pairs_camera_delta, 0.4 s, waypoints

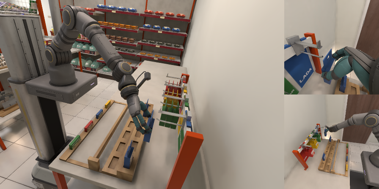R 25 101 461, 61 76 24, -22 45 -86, 45, tips 13 11 105, 18 68 106, 3 68 105. Base. Camera 1313, 11 -87 -48

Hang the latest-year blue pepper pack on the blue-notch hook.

position x=+5 y=+2 z=-1 rotation rx=-0.2 ry=+0.0 rz=-0.1 grip=-15 thumb thumb_x=+0 thumb_y=+12 thumb_z=-1 index index_x=+0 index_y=-7 index_z=-1 middle middle_x=+0 middle_y=-4 middle_z=+0 | base forward=+0 left=+0 turn_left=+0.0
